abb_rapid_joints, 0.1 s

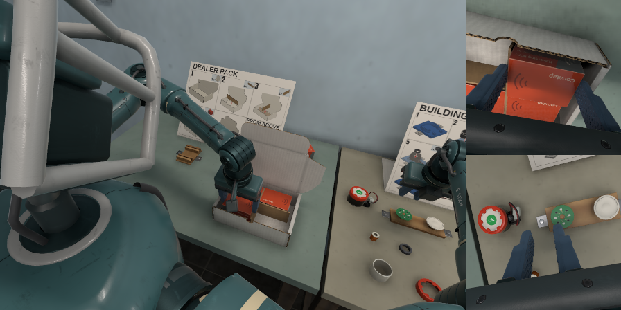R joints 93 46 -85 59 -91 72 -2, 658 -369 907, 41 11 -91, 26 -97 0, 25. L joints 105 12 -103 109 90 -80 111, 385 -7 851, 19 5 -98, -25 97 0, 82. Torso joints 271. Base. Camera 4 -250 1387, 63 45 -63, 60 -80 4
T_ROB_R: MoveAbsJ [92.8,46.1,-85.1,59.1,-90.9,72.1,-2.2], vmax, fine, tool0;
T_ROB_R: g_MoveTo 25.0;
T_ROB_L: MoveAbsJ [105.2,12.1,-103.0,109.4,90.1,-80.2,110.9], vmax, fine, tool0;
T_ROB_L: g_MoveTo 81.9;
Set_torso [271.3];
Set_base [0.0,0.0,0.0];

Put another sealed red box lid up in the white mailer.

T_ROB_L: MoveAbsJ [104.5,12.0,-103.5,109.6,89.2,-79.8,111.4], vmax, fine, tool0;
T_ROB_L: g_MoveTo 77.3;
Set_base [-0.1,-0.2,0.0];
